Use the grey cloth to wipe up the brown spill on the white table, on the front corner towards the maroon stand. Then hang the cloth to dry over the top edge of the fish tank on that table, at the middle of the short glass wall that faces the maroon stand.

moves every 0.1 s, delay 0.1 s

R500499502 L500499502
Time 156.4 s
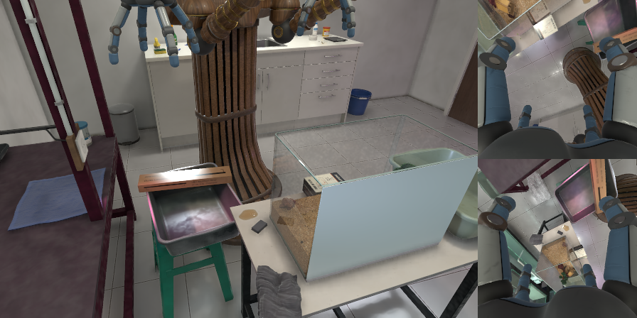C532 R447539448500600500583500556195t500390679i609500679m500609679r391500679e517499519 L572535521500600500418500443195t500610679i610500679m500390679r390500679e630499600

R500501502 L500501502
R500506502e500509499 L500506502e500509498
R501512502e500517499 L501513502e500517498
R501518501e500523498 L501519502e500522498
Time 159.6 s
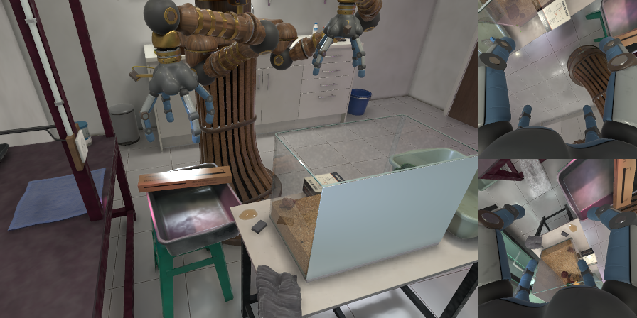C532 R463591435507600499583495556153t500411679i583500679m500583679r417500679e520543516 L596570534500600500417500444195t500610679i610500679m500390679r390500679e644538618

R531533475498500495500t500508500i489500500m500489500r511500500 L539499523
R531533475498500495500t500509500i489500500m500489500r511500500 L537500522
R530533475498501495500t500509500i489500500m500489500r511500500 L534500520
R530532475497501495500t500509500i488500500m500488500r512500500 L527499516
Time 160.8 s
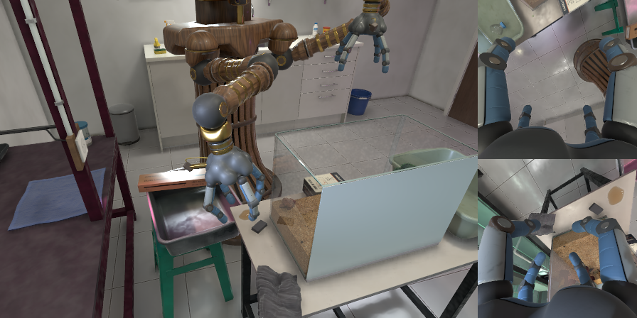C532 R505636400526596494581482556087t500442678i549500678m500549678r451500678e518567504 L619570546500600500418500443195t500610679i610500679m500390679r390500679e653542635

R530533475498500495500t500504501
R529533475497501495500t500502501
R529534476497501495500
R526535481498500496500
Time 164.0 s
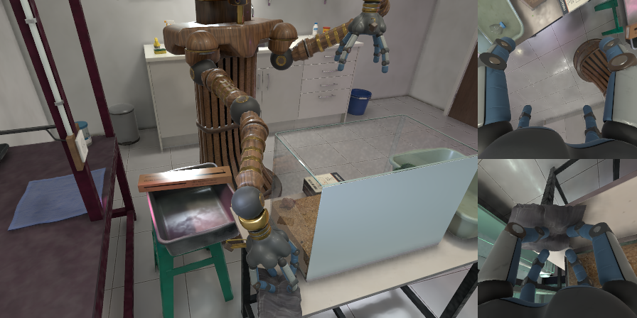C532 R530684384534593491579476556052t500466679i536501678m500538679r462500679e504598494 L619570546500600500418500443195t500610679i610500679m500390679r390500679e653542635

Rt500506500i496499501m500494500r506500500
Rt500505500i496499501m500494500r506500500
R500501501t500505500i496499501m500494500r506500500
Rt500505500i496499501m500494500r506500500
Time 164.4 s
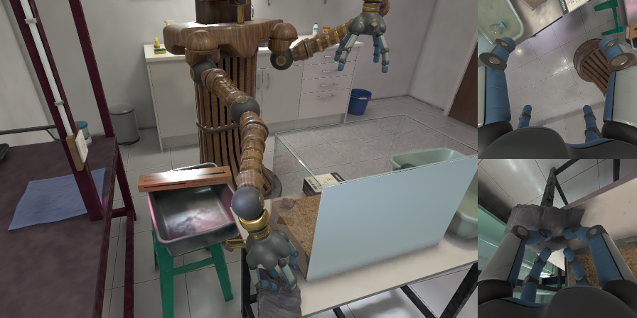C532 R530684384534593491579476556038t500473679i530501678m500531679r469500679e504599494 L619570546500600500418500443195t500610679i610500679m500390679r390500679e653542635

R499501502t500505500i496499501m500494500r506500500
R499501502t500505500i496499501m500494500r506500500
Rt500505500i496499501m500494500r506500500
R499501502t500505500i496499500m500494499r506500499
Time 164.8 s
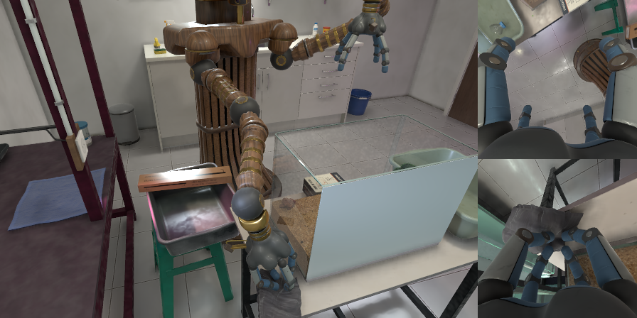C532 R530685384534593491579476556025t500480679i523501679m500524680r476500680e504599494 L619570546500600500418500443195t500610679i610500679m500390679r390500679e653542635

Rt500505500i496499500m500494499r507500499
R500501502t500505500i496499501m500494500r506500500
Rt500505500i496500501m500495500r505500500
R499501502t500505500i496500501m500495500r506500500
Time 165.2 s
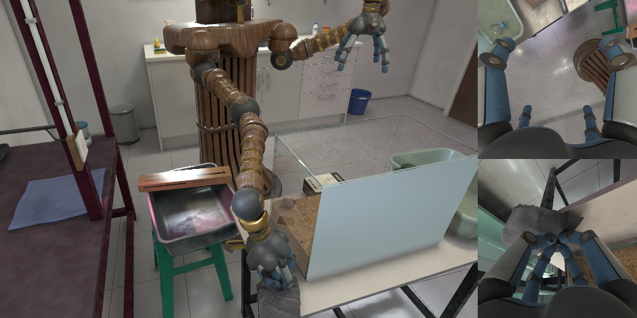C532 R530685384534593491579476556011t500486679i517500679m500518679r482500680e504599494 L619570546500600500418500443195t500610679i610500679m500390679r390500679e653542635

Rt500505500i496500500m500494499r506500499
R499501501t500505500i496499500m500494499r507500499
Rt500505500i496499500m500494499r507500499
R499501502t500505500i495499500m500494499r507500499
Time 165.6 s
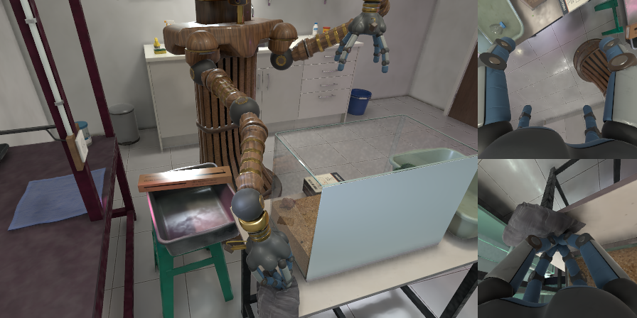C532 R530685384534593491579476556002t500492679i513501679m500514680r486501680e504599494 L619570546500600500418500443195t500610679i610500679m500390679r390500679e653542635

Rt500507500i495499500m500493499r508499499
R500502502i494499500m501497499r510499500
R500503502i492499501r512499498
Ri490498499
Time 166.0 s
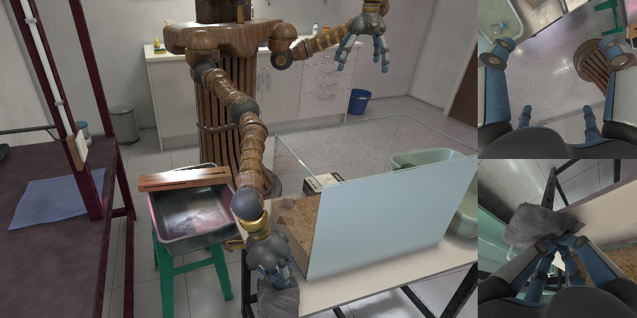C532 R530685384534593490579476556001t500493682i511502682m499514681r487502685e504599494 L619570547500600500417500443195t500610679i610500679m500390679r390500679e653542635

Rt500509496i487498495m501489495r515498493
Rt500523487i473498479m501472482r534499480
Rt500535477i459498464m501458468r549499464
Rt500539473i453498457m502455462r555499457
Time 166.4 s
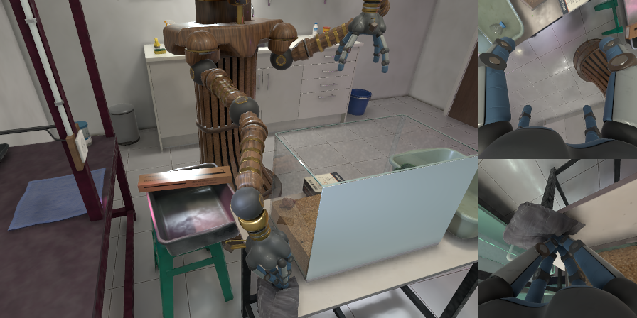C532 R530685384534593490579477556000t500494682i510503681m499511680r489502684e504599494 L619570546500600500418500443195t500610679i610500679m500390679r390500679e653542635

Ri454497459
hold
Rr554498457
hold
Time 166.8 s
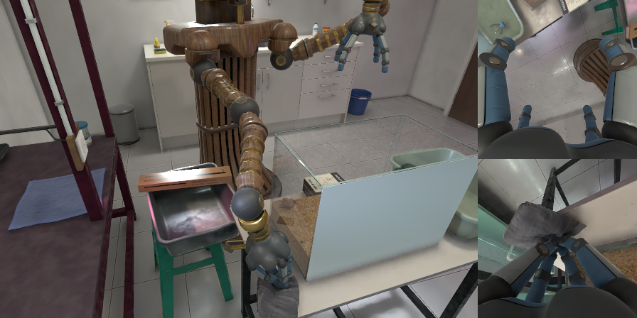C532 R530685384534593490579477556000t500495682i509503681m499511680r490502684e504599494 L619570547500600500418500443195t500610679i610500679m500390679r390500679e653542635

hold
hold
hold
R501499503
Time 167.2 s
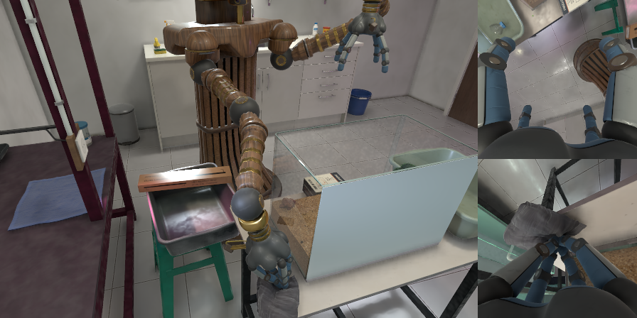C532 R530685384534593490579477556000t500495682i509503681m499511680r490502684e504599494 L619570547500600500418500443195t500610679i610500679m500390679r390500679e653542635

R501494504
R501486506501501500500
R501479508501503500500t500532479i460497467m501461470r547498465
R500477512501505499500t500526484i467497475m501469478r539498474
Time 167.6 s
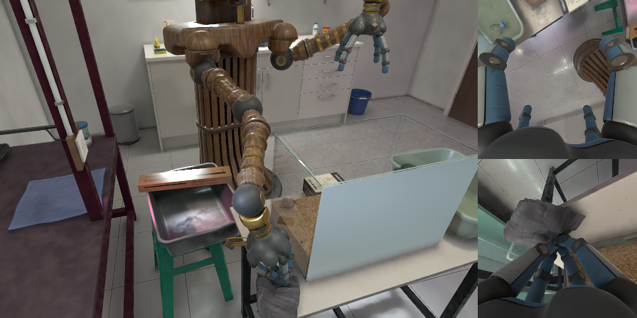C532 R530682385534593491580476555000t500494682i509503681m499511680r490502684e507597495 L619570546500600500418500443195t500610679i610500679m500390679r390500679e653542635

R500479514502507499500t500520489i475497483m501476485r531498482 L500499502
R500485512502506500500t500524486i470497479m501472481r536499478
R500490508502504500500t500527483i466497475m501468477r540499473
Rt500527484i467497476m501469478r540499474
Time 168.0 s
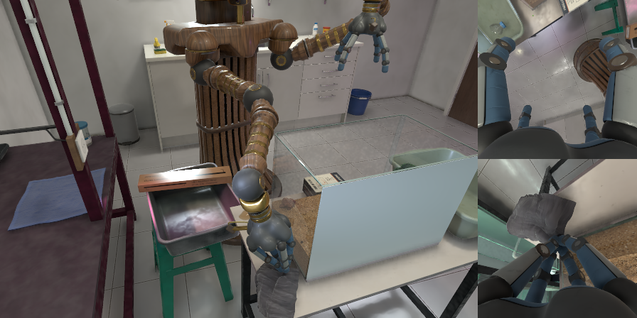C532 R531674390535593490584474547000t500494682i510503681m499511680r489502684e517589500 L619570547500600500417500443195t500610679i610500679m500390679r390500679e653542635

Rt500521489i474497483m501476485r531498482
R499499501
hold
Rr532499482
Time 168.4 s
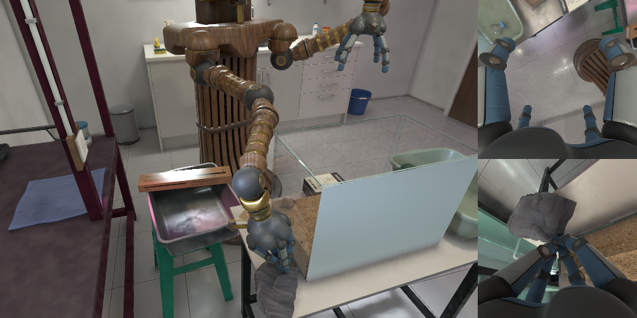C532 R531674390535593490585473546000t500494682i510503681m499511680r489501684e516589500 L619570546500600500418500443195t500610679i610500679m500390679r390500679e653542635

hold
hold
Rt500523487i471497481m501474483r534498479
Rt500526484i467497477m501470479r539498475
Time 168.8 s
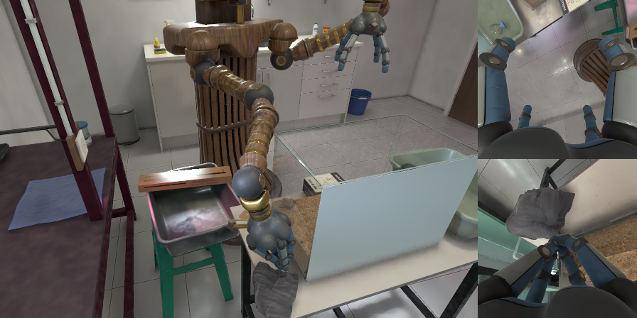C532 R531674390535593490585473546000t500494682i510503681m499511680r489502684e516589500 L619570546500600500418500443195t500610679i610500679m500390679r390500679e653542635

Rt500529482i463497473m501466475r543499471
Rt500503498i495497498m501498499r506499496
Rt500500497r505498495
hold
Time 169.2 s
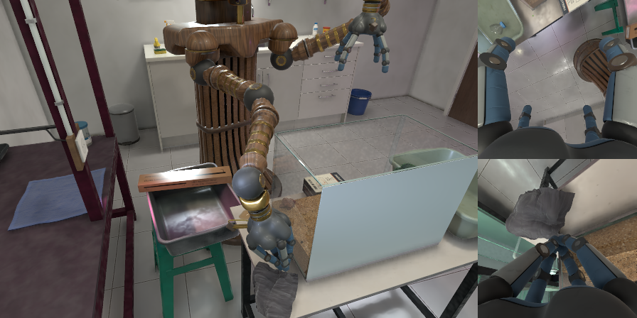C532 R531674390535593490585473546000t500492682i512502682m499511680r487501684e516589500 L619570546500600500418500443195t500610679i610500679m500390679r390500679e653542635

Rt500503496i493498496m501495498r508499494
Rt500512493i482499489m501485492r520500488
Rt500516491i477499486m501480489r525500485
Rt500511493i483499490m501486492r518500489
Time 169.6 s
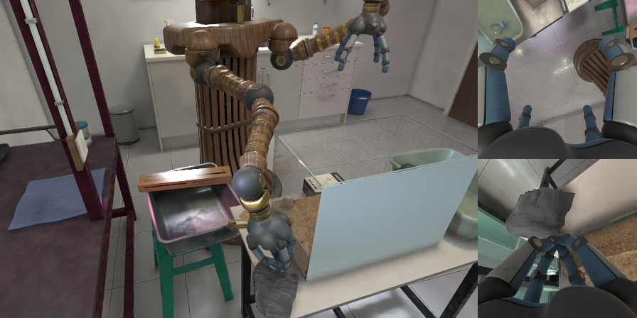C532 R531674390535593490585473546000t500491680i511501681m499510679r488500682e516589500 L619570546500600500418500443195t500610679i610500679m500390679r390500679e653542635

Rt500505497i492500496m501495497r510501495
Rt500504497i493500496m500496497r508501495
Rt500505497i492500495m500495497r510501494
Ri491500495
